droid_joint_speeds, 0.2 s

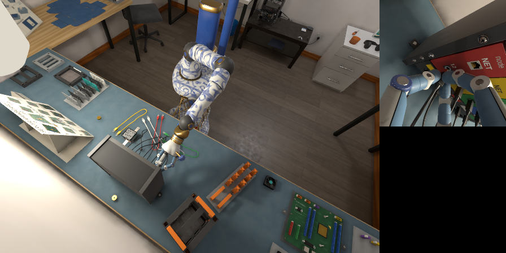R joints -59 65 -59 88 90 9 27, 749 173 128, 82 -13 -56, 14 -90 41, 7, tips 0 -12 146, 7 4 144, -10 10 147. Torso joints 516. Base. Camera 951 372 953, -49 -18 -85, -44 89 7

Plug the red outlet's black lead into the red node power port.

[0.00, 0.00, 0.00, 0.00, -0.01, 0.01, 0.01, 1.00, 0.000, 0.000, 0.000, 0.000, 0.000, 0.000, 0.000, 0.000, 0.000, 0.000, 0.000, 0.000, 0.00]
